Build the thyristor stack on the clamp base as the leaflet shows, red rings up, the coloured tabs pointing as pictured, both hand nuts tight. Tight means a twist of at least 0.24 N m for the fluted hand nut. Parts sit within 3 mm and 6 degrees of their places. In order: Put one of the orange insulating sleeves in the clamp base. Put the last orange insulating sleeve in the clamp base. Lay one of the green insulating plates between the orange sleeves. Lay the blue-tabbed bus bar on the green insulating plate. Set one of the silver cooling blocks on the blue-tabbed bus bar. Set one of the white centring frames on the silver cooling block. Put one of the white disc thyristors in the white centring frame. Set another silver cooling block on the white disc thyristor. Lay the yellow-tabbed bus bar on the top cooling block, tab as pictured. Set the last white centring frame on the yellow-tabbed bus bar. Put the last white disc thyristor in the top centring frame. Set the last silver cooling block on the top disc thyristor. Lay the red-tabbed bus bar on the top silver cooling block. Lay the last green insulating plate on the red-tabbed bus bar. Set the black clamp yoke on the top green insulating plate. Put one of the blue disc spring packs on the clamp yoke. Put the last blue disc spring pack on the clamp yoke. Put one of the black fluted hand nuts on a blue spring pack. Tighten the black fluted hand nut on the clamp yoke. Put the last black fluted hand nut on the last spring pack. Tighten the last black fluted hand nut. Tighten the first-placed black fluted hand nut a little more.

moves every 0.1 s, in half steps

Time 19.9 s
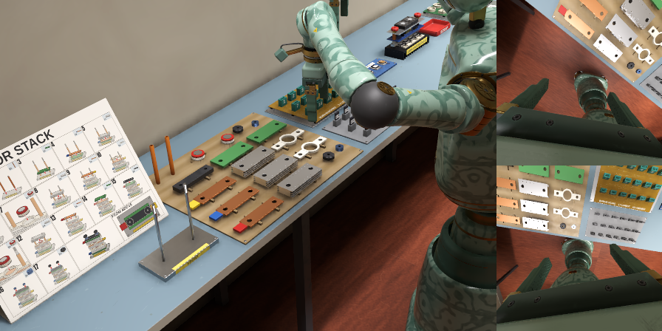C533 R553672687499600500532501595110e608635731 L530691599500600501532499595110e552656532

hold
R502496500 L502496500
R502486498e505486497 L502486500e508480499
R504474499e507474495 L502474498e513462498
R504462499e509462493 L504462499e516450499
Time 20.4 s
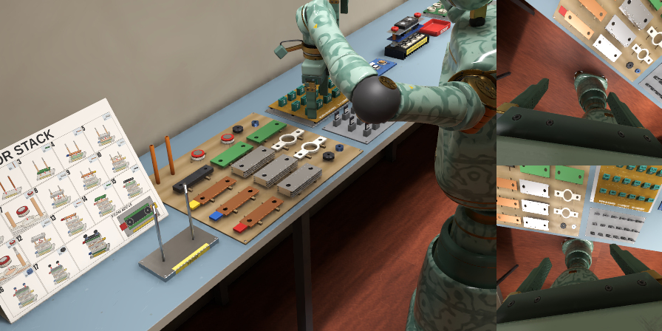C533 R553670687499600499532501595110e609632731 L530688599500600501532499595110e553652532

R504454499e510456490 L504454499e516446501
R502448500e513450486 L502446498e516442503
R500446500500500502500e513450486 L502446500e516442503
R502454500e510456492 L502456500e512450502
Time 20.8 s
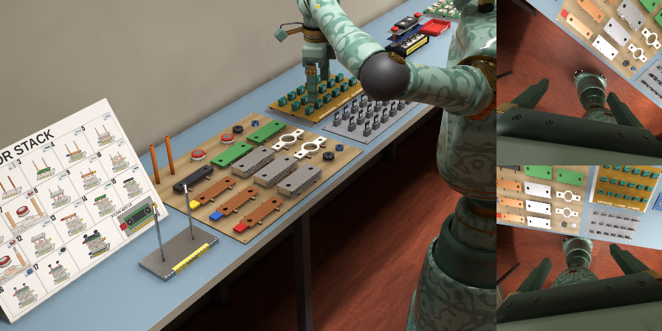C533 R554659687499600499532501595110e612622728 L531677599500600501532499595110e557640532

R502460500e507458493 L502460500e510454500
R500460500e506458491 L500460500e510454502
R500456500e506458489 L500456500500500502500e510452502
R502458500e504460490 L500458500e510456502
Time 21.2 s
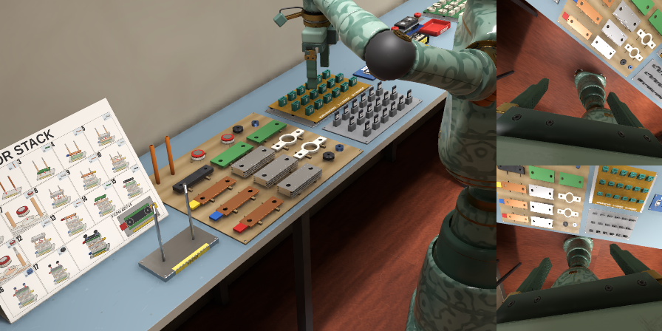C533 R554650687499600499532501595110e613613726 L531668599499600501532500595110e559630533

R502462500e503462492 L502462500e508458501
R500464500e503462492 L502464500e506460501
R500460500e504458490 L500460500e508456501
R500462500e503460492 L500462498e508456501
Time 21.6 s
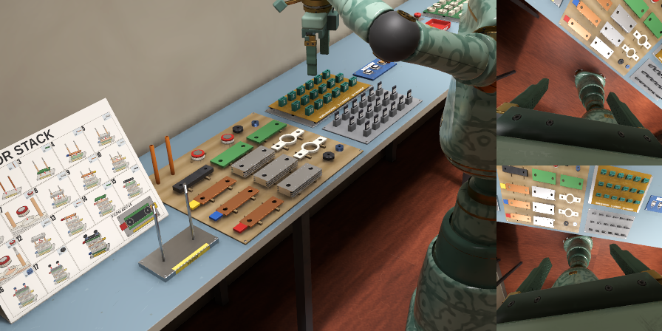C533 R554642687499600499532501595110e614605724 L531660599499600501532500595110e560621533

R502462500e503460492 L500460498e506456501
R500460500e503460492 L500460500e506458503
R500462500e501460492 L500462502e506458503
R500464500e501462494 L500464500e506458503
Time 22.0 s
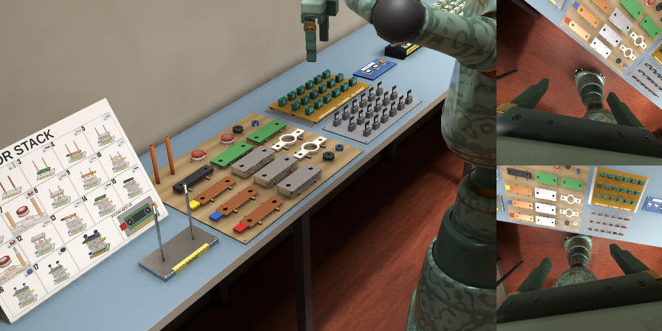C533 R554634687499600499532501595110e615596723 L530652599499600501532500595110e562612534

R500460500e501460494 L500460500e506456503
R502458500e501458492 L502458500500500498500e506454503
R502464500500500498500e501460494 L502464500e506458503
R500472500e500464498 L500472500e502462500
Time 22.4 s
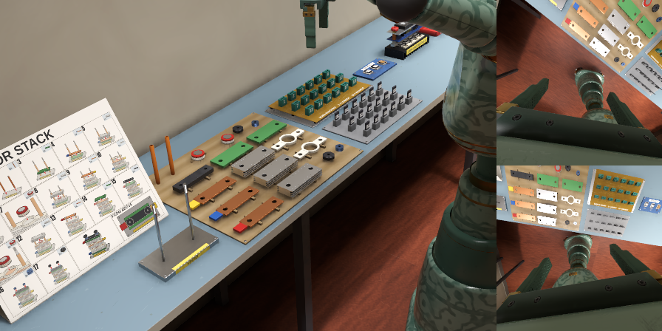C533 R554626687499600499532501595110e616588721 L530644599500600501532499595110e563602534

R498484500e500478500 L498484500e502474500
hold
hold
hold
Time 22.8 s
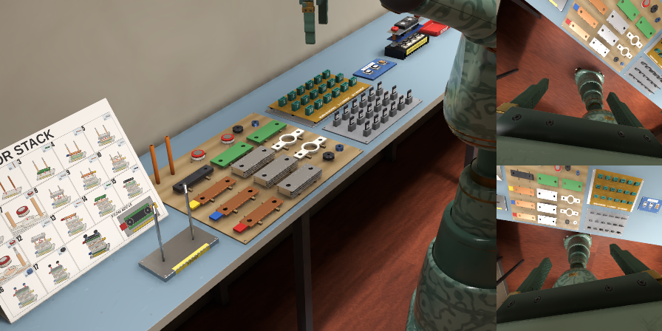C533 R553624687500600499532501595110e615585722 L530642599500600501532499595110e563599534

R502496500
hold
hold
B502501502
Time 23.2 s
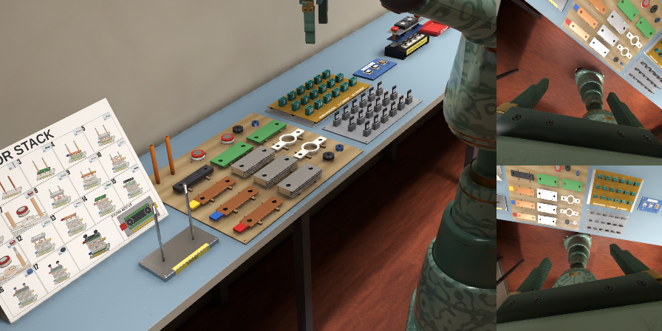C533 R553624687500600499532501595110e615585721 L530642599500600501532499595110e563599534

B504502506
B506504510
B508505513
B511507515
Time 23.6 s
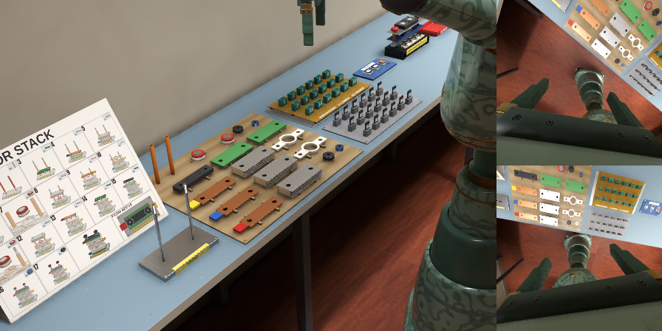C533 R549624684500600499529501596110e610585720 L528642595500600501529499596110e563599532

B513508519
B515509522
B516510525
B518512527
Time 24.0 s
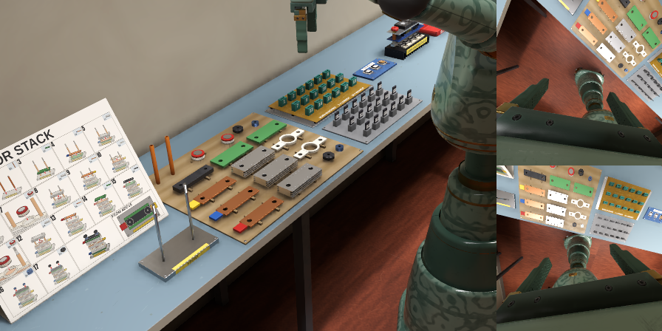C533 R538624676500600499523501597110e597585715 L523642586500600501523499597110e562599525

B520513530
B522514533
B523515536
B525516537
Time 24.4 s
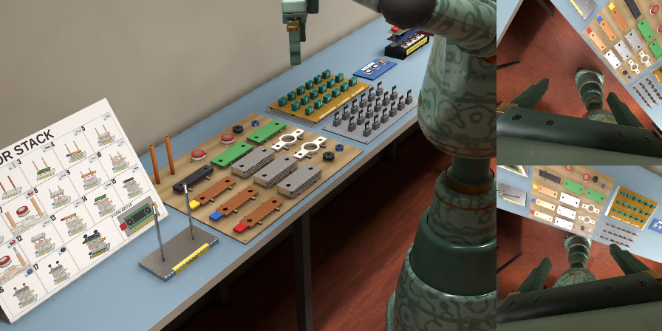C533 R524624662500600499514501599110e578585707 L517642571500600501514499599110e561599514

B526517539
B527517540
B527518541
B528518542
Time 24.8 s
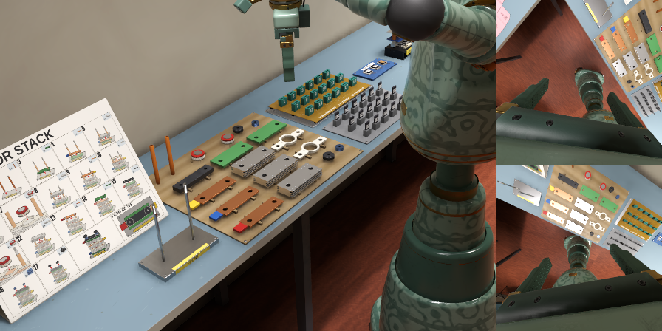C533 R509624645500600499504501600110e556585694 L512642554500600501504499600110e562599500

B529519544
B529519544
B529519544
B528519543
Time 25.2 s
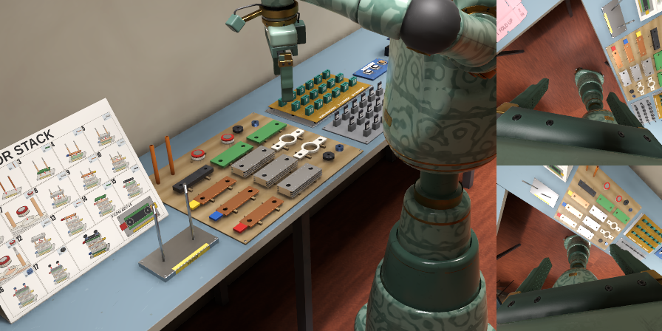C533 R491624620500600499489501599110e534585677 L507642530500600501489499599110e564599486

B528519543
B528518542
B528518542
B527518541
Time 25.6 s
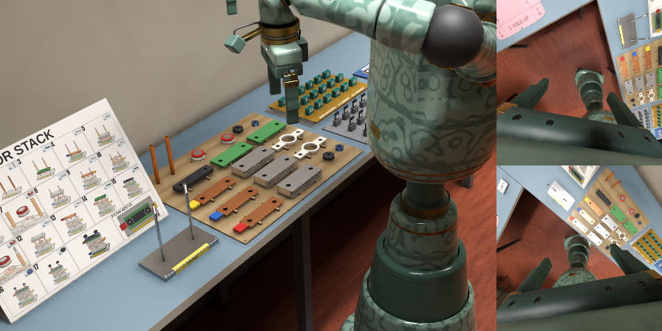C533 R480624596500600499477501597110e514585658 L507642509499600501477499597110e569599472

B526517540
B525516537
B524515536
B522514533
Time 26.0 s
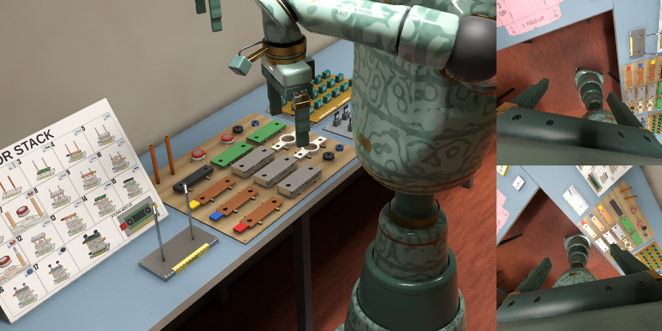C533 R472624573500600499466501594110e499585639 L508642490499600501466499594110e574599460

B520513531
B519512528
B517511526
B515510523
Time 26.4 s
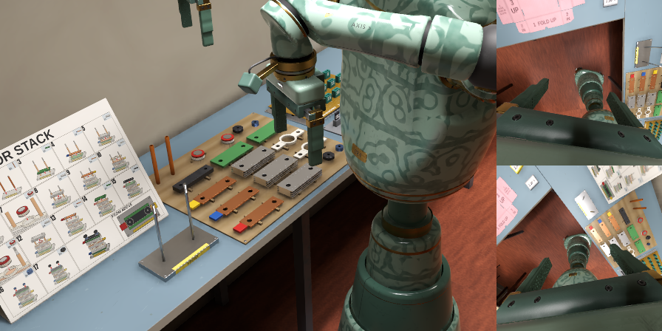C533 R467624555500600499458501591110e489585623 L511642475499600501458499591110e579599452

B514509521
B512507517
B509506514
B507504510
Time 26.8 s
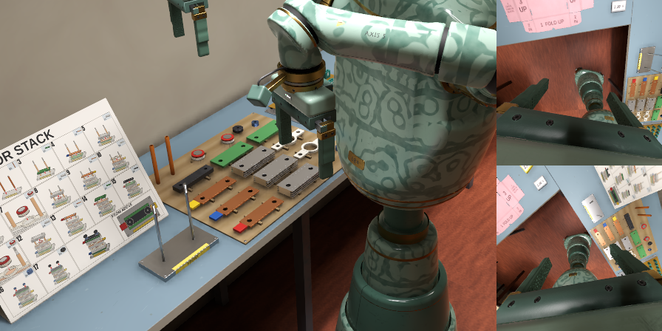C533 R465624544500600499453501588110e483585613 L513642467499600501453499588110e583599447

B505503507
hold
hold
hold
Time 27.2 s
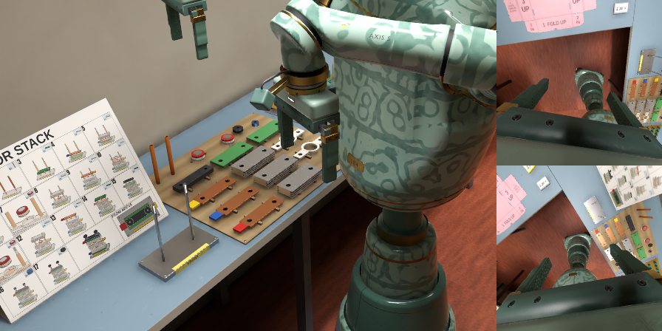C533 R465624542500600499452501588110e482585611 L514642465499600501452499588110e583599445

hold
hold
hold
hold
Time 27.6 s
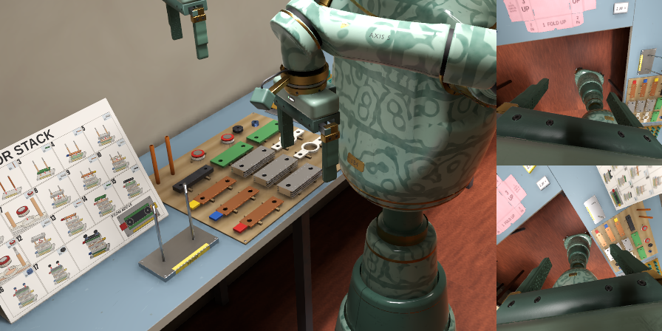C533 R465624542500600499452501588110e482585611 L514642465499600500452499588110e583599445

R502500500
R503502496496500497500
R506504489493502495500
R507506483489504494500e493508503
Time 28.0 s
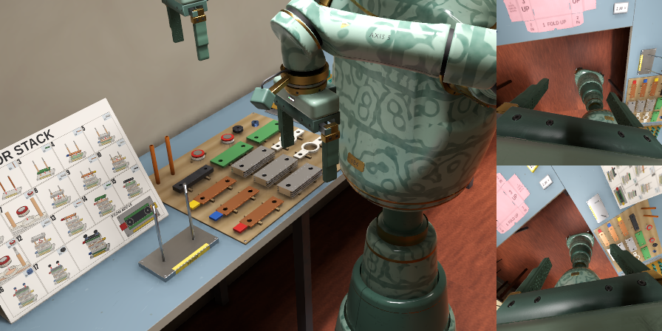C533 R466624540503600496453505588110e481586611 L514642465499600500452499588110e583599445

R510508479487504492500e493508505
R515510474482504487500e487514506
R520510467478506484500e485518507
R521506461475510481500e482522509
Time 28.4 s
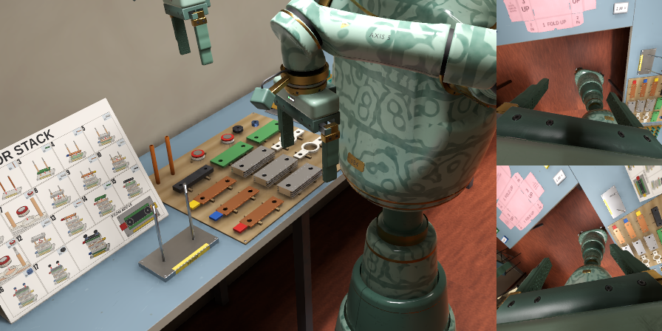C533 R469626534511598482458521588110e479589612 L514642465499600500452499588110e583599445

R524502455472514475500e480526511
R529496452469516470500e480530513
R531490449467520466500e479534515
R532480447464524459500e477536516
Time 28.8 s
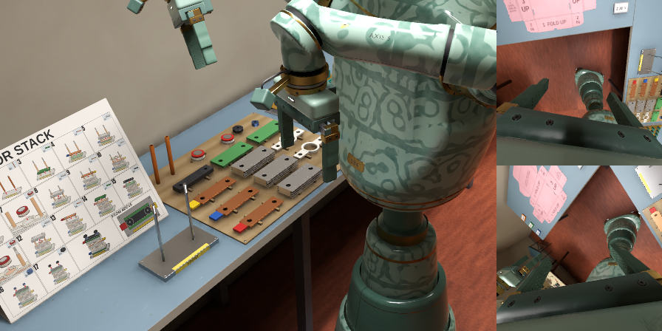C533 R474625523529586458477548585110e475595614 L514642465499600500452499588110e583599445

R530466444462528451500e477538518
R525454448463532445500e478540521
R519440448462536437500e478546523
R508424453461538430500e479548527
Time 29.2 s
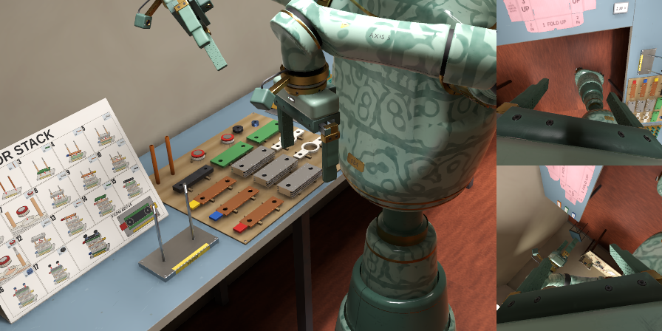C533 R479614512545555430522570568110e470603618 L514642465499600500452499588110e583599445

R494412462462538424500e479550525
R479404470463538421500e483546526
R461400479462536416500e486546524
R441398490462536414500e488546524
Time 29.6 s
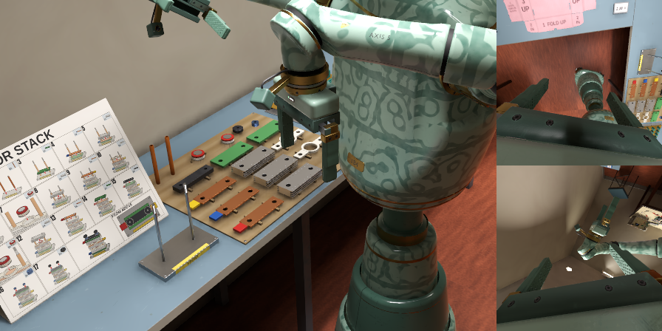C533 R473594506541506409574555538110e467612623 L514642465499600500452499588110e583599445

R425406499464538417500e488548520
R409416509465538419500e491540517
R398434517469540422500e493540517
R391458522474542425500e496536513
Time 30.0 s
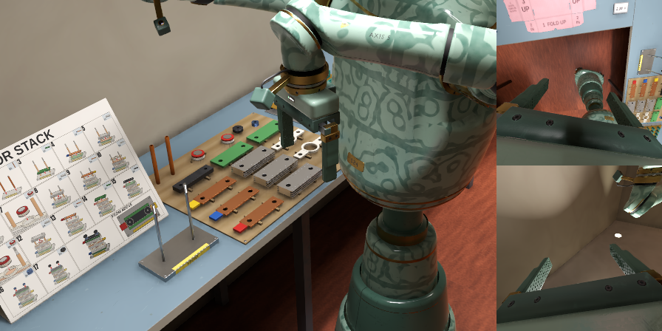C533 R453578509507469405600508505110e465620627 L514642465499600500452499588110e583599445

R386486527482544428500
R385516531492544428500e494534511
R395544535500540429500e496538510
R407574535508538430500e497532506
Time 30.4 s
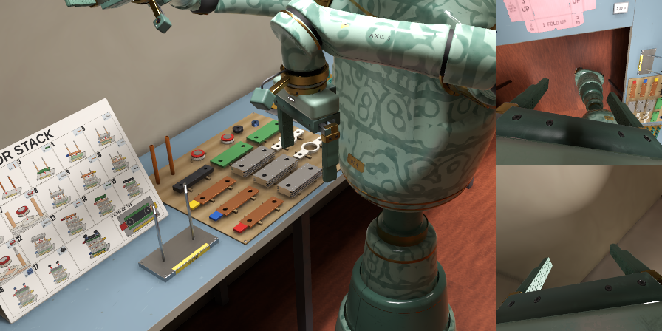C533 R430584516463473411587456477110e464627629 L514642465499600500452499588110e583599445

R423596537516536430500e499528508
R440614544524532431500e500528512
R459632552530528430500e500532512
R469636564530526430500e502528514
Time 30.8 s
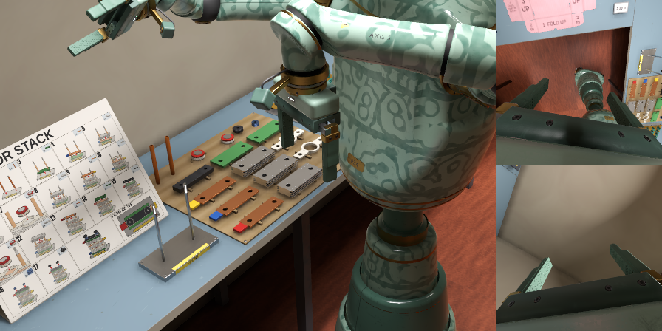C533 R418609525440514421548427451110e464633632 L514642465499600500452499588110e583599445

R472642580529528426500e503526519
R468642604526536419500e505526527
R463640630519548414500e508530534
R459636657511562411500e513528545
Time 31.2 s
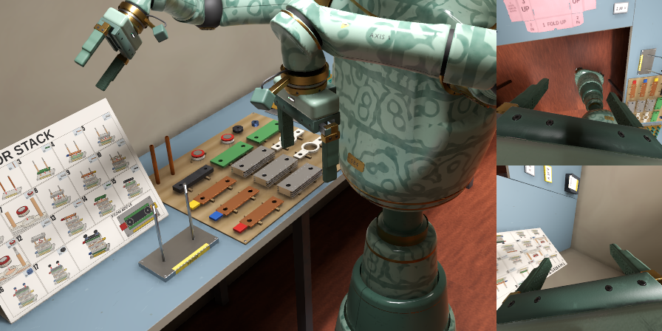C533 R412636545442555440494424436110e466640638 L514642465499600501452499588110e583599445

R460622672504572416500e516526549
R468604671501578423500e518518550
R477590669499582433500e518518546
R485574660500580443500e519514544
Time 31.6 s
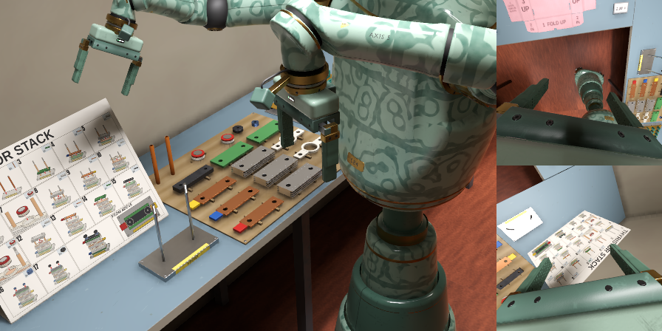C533 R406661584460587470420451465110e470645649 L514642465499600500452499588110e583599445

R495562649501576449500e518508540
R502554640502574456500e516504535
R506544631504570462500e519504534
R512538622505564468500e517502531
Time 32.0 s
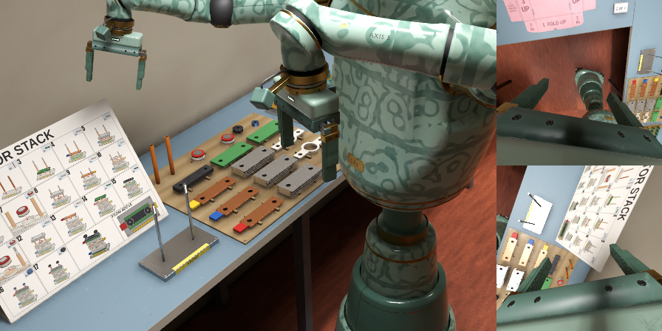C533 R407672612478597487403479511110e474646657 L514642465499600500452499588110e583599445

R516530610505558472500e517502529
R518522598506552477500e516500525
R517518588505548481500e514500523
R517516576505542483500e513502518
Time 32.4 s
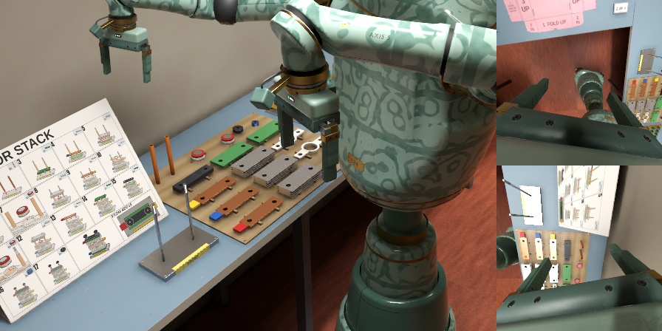C533 R410676630490599494410493542110e477646663 L514642465499600500452499588110e583599445

R517512566507536485500e513500517
R515508555506528489500e510498514
R513504543503522492500e506498511
R511504532503518494500e507500509
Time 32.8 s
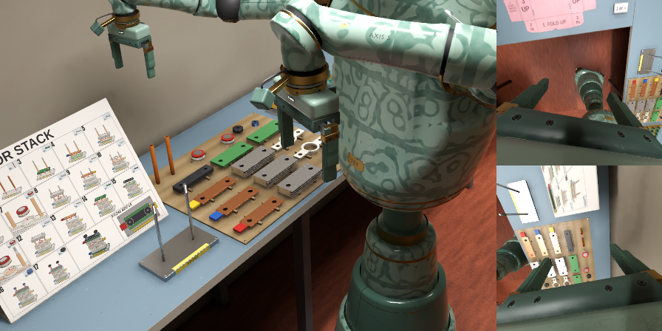C533 R414679643498600499422499562110e480646666 L514642465499600500452499588110e583599445

R508502522503512494500
R504500513503506496500
hold
R502500500
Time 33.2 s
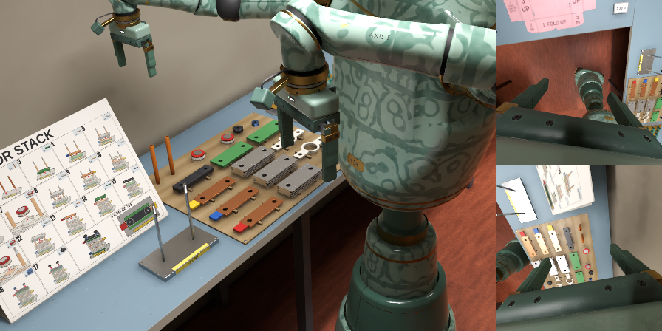C533 R414679645500600500425500566110e480646667 L514642465499600500452499588110e583599445

hold
hold
R500542502500500500483
R500586502500502500460
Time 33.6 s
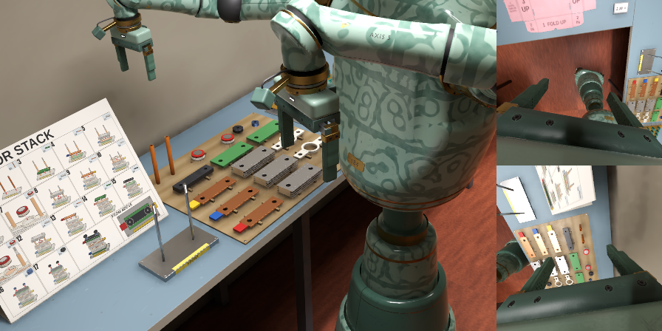C533 R414682645500600500425500566099e480647667 L514642465499600500452499588110e583599445

R499620504500502502470
R497632504500500502475
R497638504
R499636504500500502486
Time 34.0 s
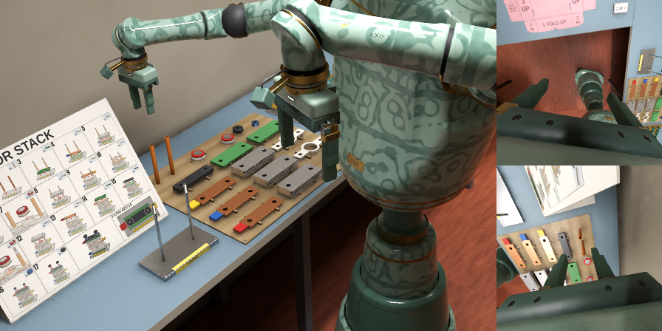C533 R414713646500600500425500566032e483658666 L514642465499600500452499588110e583599445

R499618504
R499590504
R500550502
R500516500
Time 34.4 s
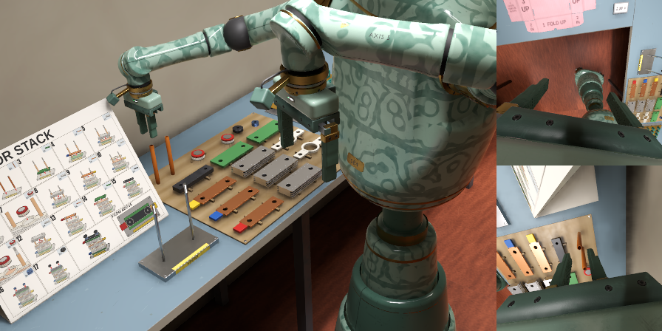C533 R414729647500600500425500567031e484666663 L514642465499600500452499588110e583599445

hold
hold
hold
R500524500
